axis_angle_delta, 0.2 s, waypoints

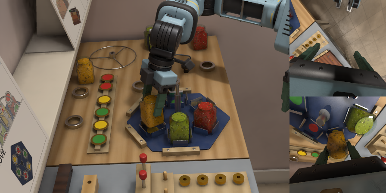R 485 -466 92, 27 -6 -96, 22 98 0, 55. L 431 -32 252, 0 0 -100, 0 100 0, 110. Base. Camera 1119 285 805, -52 -64 -57, -74 66 -6

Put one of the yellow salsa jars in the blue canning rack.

right position: -0.1 -0.3 -1.2; rotation: -0.96 -0.28 0.00 0.5; gripper: 4.6
left position: 0.0 0.0 0.0
base: 0.0 0.0 0.0
